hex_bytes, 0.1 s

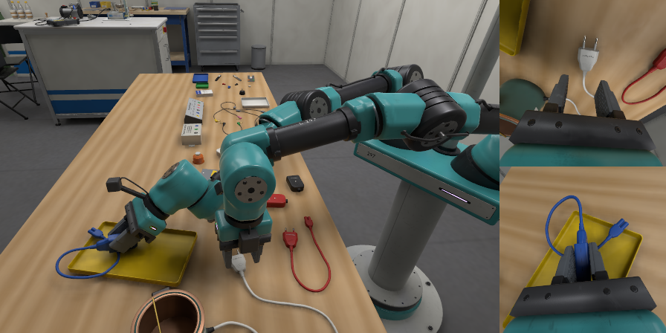R -278 487 437, -73 57 -37, -46 -1 89, 23. L -10 457 377, -5 100 -1, 96 5 28, 45. Camera 1324, 1 55 83, 100 -2 0

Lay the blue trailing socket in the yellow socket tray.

800800800800800800FF2800800800800800800843
